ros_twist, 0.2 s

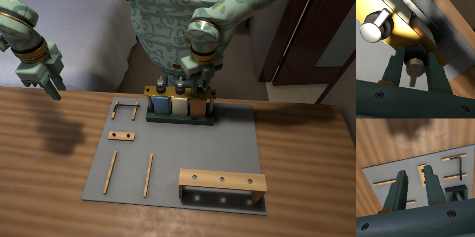R 497 -277 236, 1 -1 -100, -100 -9 -1, 25. L 356 96 163, 0 -1 -100, -58 82 -1, 31. Base. Camera 853 119 695, -57 -11 -82, -17 99 -1

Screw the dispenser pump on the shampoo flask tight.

right_twist: {linear: {x: 0.000, y: 0.000, z: 0.000}, angular: {x: 0.00, y: 0.00, z: 0.00}}
right_gripper: {position: 0.025}
left_twist: {linear: {x: 0.000, y: 0.000, z: 0.002}, angular: {x: 0.00, y: 0.00, z: -1.52}}
left_gripper: {position: 0.000}
cmd_vel: {linear: {x: 0.000, y: 0.000}, angular: {z: 0.00}}
